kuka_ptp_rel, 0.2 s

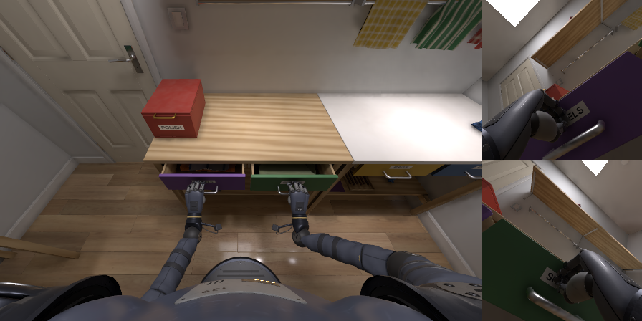R joints 16 38 -77 75 -94 -79 143, 494 -228 72, 94 0 -33, 33 0 94, 0, tips 13 40 123, 22 48 124, 4 49 124, -13 51 122, -27 52 110. L joints -12 5 -12 74 18 46 -15, 497 179 70, 94 0 -34, -34 0 -94, 0, tips 14 -41 123, 21 -50 124, 4 -50 124, -12 -51 122, -27 -53 110. Torso joints 680. Base. Head 0 52. Camera 120 0 730, 62 0 -79, 0 -100 0

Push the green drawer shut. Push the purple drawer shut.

R: PTP_REL {A1 2.00, A2 -1.53, A3 0.55, A4 -3.01, A5 0.33, A6 1.94, A7 1.29}
L: PTP_REL {A1 3.41, A2 -0.33, A3 0.05, A4 -3.08, A5 0.01, A6 -0.42, A7 0.41}
L: SET_index({index_x 1.3, index_y -1.4, index_z 0.6})
